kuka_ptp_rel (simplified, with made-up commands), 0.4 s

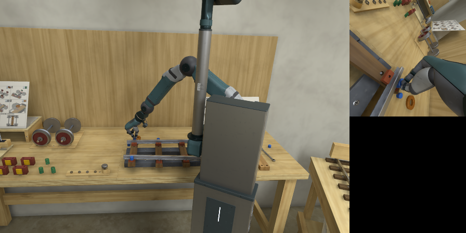R joints -89 49 93 3 -29, 77 627 88, 29 1 -96, -36 93 -9, 0, tips 13 36 125, 18 45 124, 6 43 71. Torso joints 704. Base. Camera -1066 -183 781, 84 39 -37, 44 -90 4

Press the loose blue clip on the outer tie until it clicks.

PTP_REL {A1 0.00, A2 -0.22, A3 0.08, A4 0.14, A5 0.00}
GRIP(0.5)
SET_thumb({thumb_x -0.7, thumb_y -1.0, thumb_z -0.8})
SET_index({index_x 1.3, index_y -0.1, index_z -0.1})
SET_middle({middle_x 0.0, middle_y 0.0, middle_z -2.4})
